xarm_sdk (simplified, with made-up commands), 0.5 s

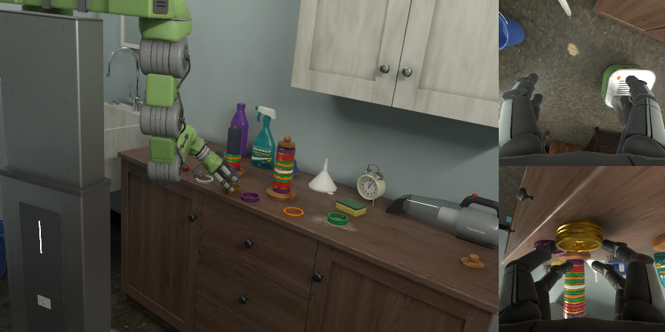R 523 -239 39, 38 -66 -65, 86 50 0, 64, tips 18 -43 147, 18 36 147, -18 23 145, -18 -23 144. L 364 478 59, 0 0 -100, 0 -100 0, 126, tips 18 74 147, 18 -74 147, -18 -74 147, -18 74 147. Base. Camera -987 -876 646, 89 34 -31, 39 -92 9
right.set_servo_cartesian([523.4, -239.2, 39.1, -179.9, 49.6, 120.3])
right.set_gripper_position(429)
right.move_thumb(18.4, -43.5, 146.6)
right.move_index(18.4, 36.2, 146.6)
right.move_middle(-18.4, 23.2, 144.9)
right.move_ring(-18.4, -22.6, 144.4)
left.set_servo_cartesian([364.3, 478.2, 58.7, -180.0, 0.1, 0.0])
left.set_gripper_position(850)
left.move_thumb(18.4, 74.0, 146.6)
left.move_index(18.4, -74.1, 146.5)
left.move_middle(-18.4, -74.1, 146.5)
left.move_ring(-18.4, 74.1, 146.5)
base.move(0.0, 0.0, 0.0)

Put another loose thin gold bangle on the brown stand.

right.set_servo_cartesian([527.1, -237.4, 70.8, -179.9, 49.6, 120.2])
right.set_gripper_position(338)
right.move_thumb(18.4, -42.5, 146.6)
right.move_index(18.4, 34.0, 146.4)
right.move_middle(-18.4, 33.3, 146.6)
right.move_ring(-18.4, -33.4, 146.2)
left.set_servo_cartesian([364.2, 478.2, 58.7, -179.9, 0.0, 0.0])
base.move(-0.2, -0.2, 0.0)
